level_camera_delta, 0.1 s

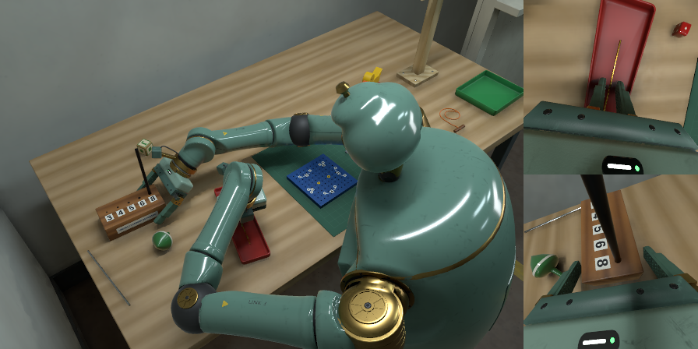R -315 943 781, -67 61 -42, -52 1 85, 110. L -77 949 735, -8 96 25, 94 0 34, 18. Base. Camera 967, -2 73 68, 100 2 0

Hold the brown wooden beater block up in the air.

R500500500500500500460 L499501500500500500482 B500500500
